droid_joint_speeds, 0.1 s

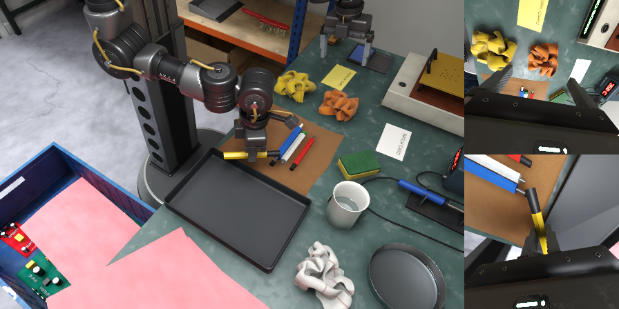R joints -2 0 -10 93 -16 -92 -12, 389 -183 82, 0 0 -100, 62 -79 0, 17. L joints 5 6 -22 104 24 -98 -91, 453 200 174, 17 0 -98, 98 0 17, 110. Torso joints 946. Base. Camera 637 -634 741, -35 51 -79, 83 56 0

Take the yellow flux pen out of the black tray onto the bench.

[0.23, 0.00, -0.31, -0.26, -0.19, 0.00, -0.17, 0.89, 0.00, -0.01, 0.01, -0.01, 0.00, 0.00, -0.01, 0.00, 0.000, 0.000, 0.000, 0.00]
